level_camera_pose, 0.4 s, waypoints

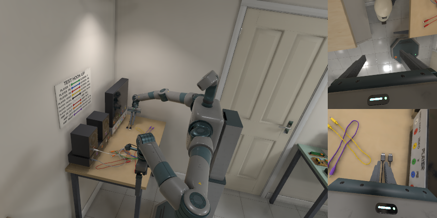R -183 1081 1686, -7 87 -49, -99 0 14, 14. L -9 803 717, 0 100 0, 16 0 99, 128. Base. Camera 1918, 6 46 89, 99 -13 0
R454770671493587451401500514014 L498701429500600500516500599128 B500500500

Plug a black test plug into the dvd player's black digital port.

R453776669497587451400501508013
